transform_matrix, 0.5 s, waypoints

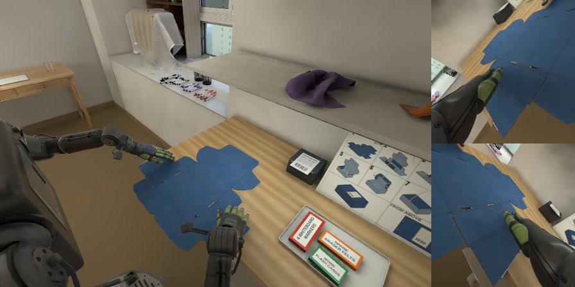R 432 -234 869, 4 3 -100, 87 48 5, 28, tips 56 104 74, 27 143 97, 5 150 106, -18 145 98, -40 121 88. L 416 222 872, 5 -3 -100, -90 43 -5, 29, tips 55 -104 74, 27 -145 95, 5 -150 105, -18 -145 98, -40 -121 88. Base. Camera 171 -451 1518, 55 57 -61, 72 -69 1
right matrix: -0.485 0.874 0.040 0.432 0.874 0.484 0.027 -0.234 0.004 0.048 -0.999 0.869; gripper: 0.028; thumb: 0.056 0.104 0.074; index: 0.027 0.143 0.097; middle: 0.005 0.150 0.106; ring: -0.018 0.145 0.098; little: -0.040 0.121 0.088
left matrix: -0.428 -0.903 0.046 0.416 -0.904 0.427 -0.025 0.222 0.003 -0.052 -0.999 0.872; gripper: 0.029; thumb: 0.055 -0.104 0.074; index: 0.027 -0.145 0.095; middle: 0.005 -0.150 0.105; ring: -0.018 -0.145 0.098; little: -0.040 -0.121 0.088
base: 0.000 0.000 0.000

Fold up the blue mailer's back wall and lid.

right matrix: -0.834 0.544 0.096 0.522 0.552 0.813 0.188 -0.279 0.024 0.209 -0.978 0.852; gripper: 0.029; middle: 0.005 0.153 0.102; little: -0.040 0.122 0.085
left matrix: -0.677 -0.731 0.087 0.329 -0.736 0.671 -0.091 0.142 0.008 -0.126 -0.992 0.871; index: 0.027 -0.143 0.097; middle: 0.004 -0.153 0.102; ring: -0.017 -0.144 0.098; little: -0.040 -0.123 0.085
